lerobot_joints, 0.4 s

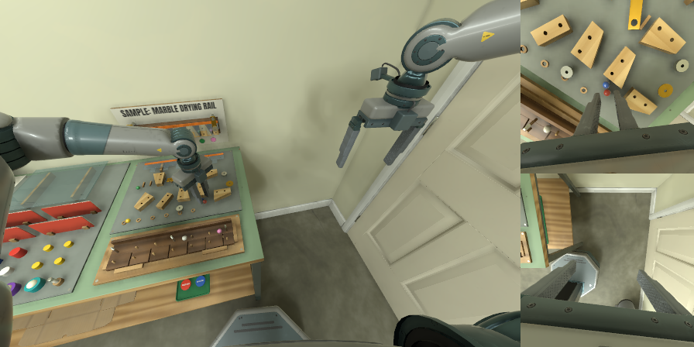R joints -26 135 29 122 -57 67 -133, 474 -322 277, 0 0 -100, 0 -100 0, 128. L joints 97 38 -113 110 -92 71 -55, 562 188 40, 0 0 -100, 80 -60 0, 28. Torso joints 726. Base. Camera 136 -7 597, 70 -5 -72, -7 -100 0
{"right_j1.pos": -25.8, "right_j2.pos": 134.8, "right_j3.pos": 29.0, "right_j4.pos": 122.0, "right_j5.pos": -57.0, "right_j6.pos": 66.5, "right_j7.pos": -133.5, "right_grip.pos": 100, "left_j1.pos": 96.6, "left_j2.pos": 37.7, "left_j3.pos": -112.9, "left_j4.pos": 110.0, "left_j5.pos": -91.7, "left_j6.pos": 70.6, "left_j7.pos": -55.3, "left_grip.pos": 22, "t1.pos": 726.4, "forward.pos": 0.0, "left.pos": 0.0, "turn_left.pos": 0.0}

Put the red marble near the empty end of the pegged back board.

{"right_j1.pos": -25.9, "right_j2.pos": 134.8, "right_j3.pos": 29.0, "right_j4.pos": 122.0, "right_j5.pos": -57.0, "right_j6.pos": 66.5, "right_j7.pos": -133.5, "right_grip.pos": 100, "left_j1.pos": 95.8, "left_j2.pos": 37.6, "left_j3.pos": -113.2, "left_j4.pos": 109.8, "left_j5.pos": -92.7, "left_j6.pos": 70.0, "left_j7.pos": -54.9, "left_grip.pos": 22, "t1.pos": 726.4, "forward.pos": 0.1, "left.pos": -0.2, "turn_left.pos": 0.0}
